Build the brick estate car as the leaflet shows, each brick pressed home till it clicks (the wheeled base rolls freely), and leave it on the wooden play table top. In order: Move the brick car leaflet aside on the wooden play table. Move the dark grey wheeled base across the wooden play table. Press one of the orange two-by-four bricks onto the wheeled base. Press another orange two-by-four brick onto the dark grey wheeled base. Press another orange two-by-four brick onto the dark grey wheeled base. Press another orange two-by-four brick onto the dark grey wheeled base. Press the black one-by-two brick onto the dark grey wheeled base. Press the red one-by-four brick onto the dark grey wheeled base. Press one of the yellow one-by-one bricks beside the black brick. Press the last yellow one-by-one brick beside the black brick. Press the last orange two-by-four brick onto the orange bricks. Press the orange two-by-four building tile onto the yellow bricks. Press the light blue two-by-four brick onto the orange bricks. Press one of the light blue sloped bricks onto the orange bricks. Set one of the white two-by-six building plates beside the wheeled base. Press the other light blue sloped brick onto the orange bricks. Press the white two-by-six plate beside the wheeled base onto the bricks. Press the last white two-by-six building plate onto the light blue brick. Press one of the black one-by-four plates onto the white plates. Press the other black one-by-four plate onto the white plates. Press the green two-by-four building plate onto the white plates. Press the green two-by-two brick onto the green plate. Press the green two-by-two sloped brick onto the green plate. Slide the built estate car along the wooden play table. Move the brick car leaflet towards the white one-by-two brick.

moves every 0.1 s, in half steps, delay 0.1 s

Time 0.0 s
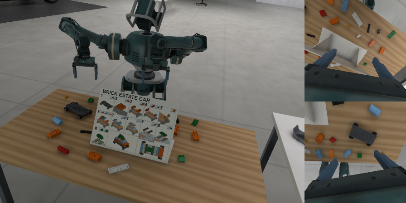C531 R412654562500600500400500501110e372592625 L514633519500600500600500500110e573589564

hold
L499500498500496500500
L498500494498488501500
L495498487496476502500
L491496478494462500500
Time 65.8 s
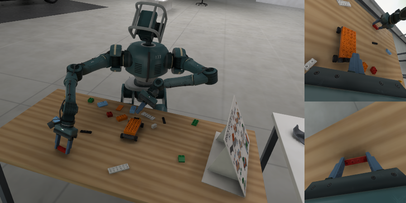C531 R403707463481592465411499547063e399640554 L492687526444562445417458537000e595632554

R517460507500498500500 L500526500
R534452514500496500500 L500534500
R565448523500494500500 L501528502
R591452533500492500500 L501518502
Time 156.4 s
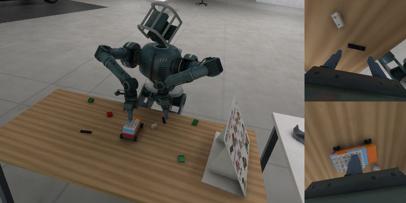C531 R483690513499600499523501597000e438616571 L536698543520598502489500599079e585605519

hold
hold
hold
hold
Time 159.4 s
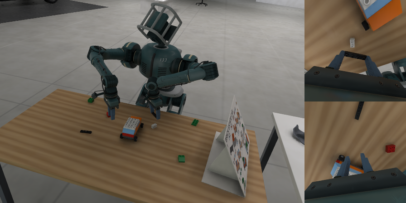C531 R451686509500600500440500580041e422622579 L515690526514598510444500583063e576609516

R387520487499408499533e477526514 L414470428500442500500
R392526486499412499500 L416472426503442500500
R412534487499428501500 L414474425503442500500
R437542492499446501500 L417480428501444499500
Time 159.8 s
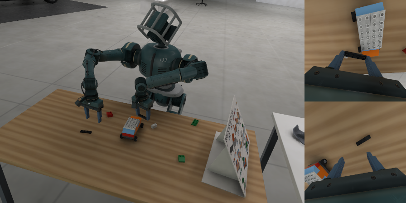C531 R428691506501600500404501528077e419628581 L497683511509598516414499551063e561610517

R467538495499470501500 L433502442501454499500
R489532498 L455522460501468499500
R501518499500498500500 L479528478500484500500
R501508499 L494524492
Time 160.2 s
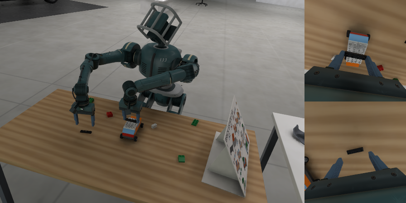C531 R422699506500600500400500510079e419633580 L485684500505598520403500524063e550616517

R501502499 L499516499
L500508500
hold
hold
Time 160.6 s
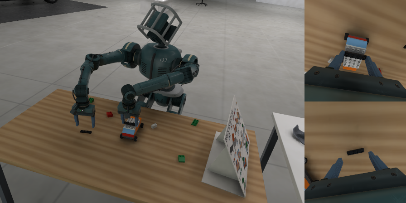C531 R422699505500600500400500509079e419633580 L484687500505598519403500523063e550617517

hold
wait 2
L503502503
L506504505
hold
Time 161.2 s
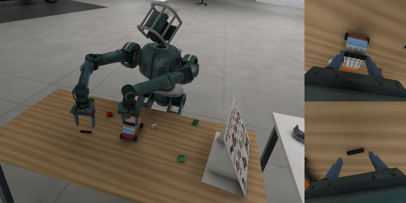C531 R422699505500600500400500509079e419633580 L485687500505598519403500523063e551617517

L501504501
L500506500
L500510500
L500512500
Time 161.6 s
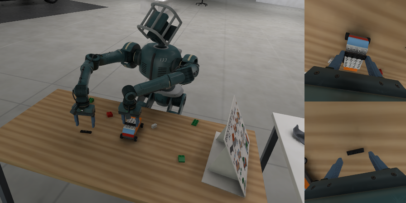C531 R422699505500600500400500509079e419633580 L485689500505598519403500523063e551618517

L500514500499500499500
R500500500 L500520500
L501524501501500499500
L501526501
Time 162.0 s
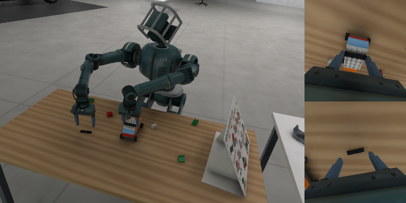C531 R422699506500600500400500509079e419633580 L485689500505598519403500523063e550618517

hold
hold
hold
L501510501
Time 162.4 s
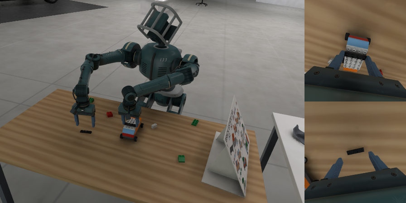C531 R422699506500600500400500509079e419633580 L485689500505598519403500523063e550618517

L501496501500500500500
L500492500
L499490501
L499496501
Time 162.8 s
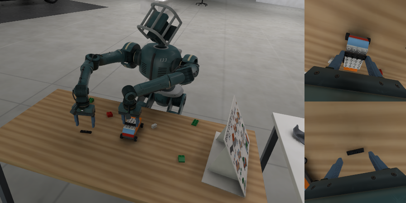C531 R422699505500600500400500509079e419633580 L485688500505598519403500523063e551617517

hold
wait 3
L500502500
L500506500
L500508500
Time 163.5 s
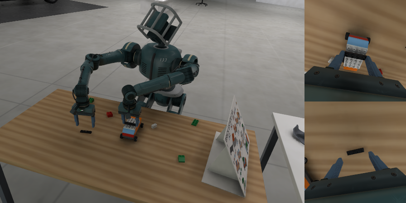C531 R422699505500600500400500509079e419633580 L485688500505598519403500523063e551618517

L500508500
L500510500
L500514500499500499500
L503518500
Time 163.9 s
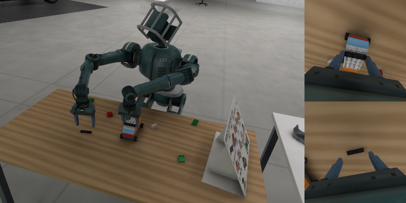C531 R422699505500600500400500509079e419633580 L485689500505598519403500523063e550618517

L503522500
L503518500
hold
hold
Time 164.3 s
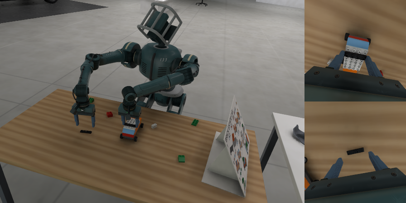C531 R422699506500600500400500509079e419633580 L485690500505598518403500523063e550618517

L504522501
L504526501
L504528501
hold
hold
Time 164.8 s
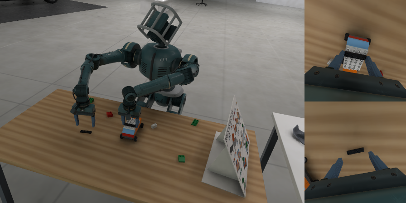C531 R422699506500600500400500509079e419633580 L485690500505598518403500523063e550618517

R498520496 L503514500
R497536494500498500500 L500502500500500500510
R498546496 L500500500500500500509
R500542500
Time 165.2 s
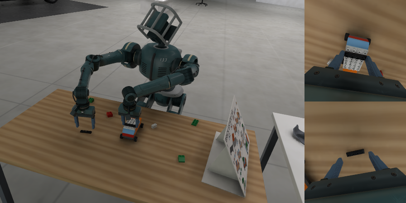C531 R422704505500600500400500509079e420636579 L485690500504598518403500523072e551618517

R500532500
R500520500500500500460
R500508500500498500460
R500502500499498501460
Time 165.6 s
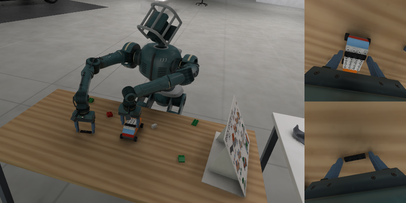C531 R422710505500600500400500508073e420639579 L485690500504598518403500523072e551618517

R501502499500500500460
R500502500500500500490
R500502500500500500490
R500502500500500500490
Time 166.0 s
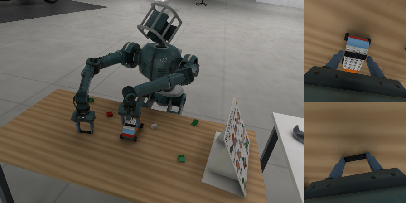C531 R422710505500600500400500508063e420639579 L485690500505598518403500523072e551618517

hold
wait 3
R500488500e499486499 L500488500
R504474501 L504476501
R520454502500502500500 L526462510501502499500
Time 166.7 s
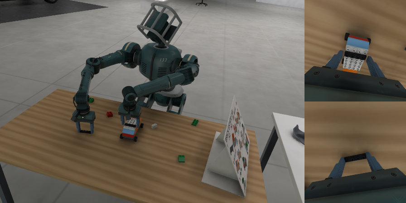C531 R422708505500600500400500508063e420637579 L485688500505598518403500523072e551617517

R541440505 L549460520501504499475
R574434508501504501500 L581464533504506498500e582456499
R603438512501508501500 L606476544506506497500
R621448512500508500500e519458491 L619488551508508497500
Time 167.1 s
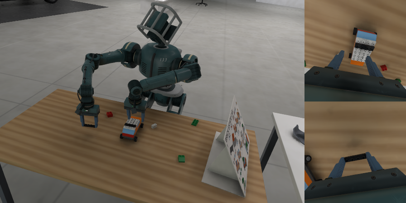C531 R433696506500600500401500510063e420629579 L498681506506598520404501526057e567609516

R625454513500508500500e529456486 L623498552508508497500
R628460513500508500500 L623504552508508497500
R628462513500508500500 L622508550507508495500
R630464515500508500500 L622512550507508495500
